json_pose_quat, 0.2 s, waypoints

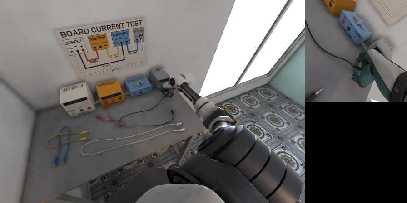R 469 -538 24, 0 -1 -100, 99 11 0, 0, tips 18 35 105, 21 56 107, 6 43 65, -9 41 58, -21 41 53. Base. Head -40 49. Camera 52 -57 685, 50 -42 -75, -64 -77 0
{"arm": {"position": [0.469, -0.538, 0.024], "rotation": [0.001, 0.667, 0.745, -0.002], "gripper": 0.000, "thumb": [0.018, 0.035, 0.105], "index": [0.021, 0.056, 0.107], "middle": [0.006, 0.043, 0.065], "ring": [-0.009, 0.041, 0.058], "little": [-0.021, 0.041, 0.053]}, "base": [0.000, 0.000, 0.000], "head": [-0.699, 0.848]}

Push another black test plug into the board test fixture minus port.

{"arm": {"position": [0.454, -0.512, 0.025], "rotation": [0.001, 0.560, 0.829, -0.001], "thumb": [0.019, 0.043, 0.102], "index": [0.021, 0.048, 0.102], "middle": [0.006, 0.044, 0.064], "ring": [-0.010, 0.042, 0.057], "little": [-0.021, 0.042, 0.051]}}
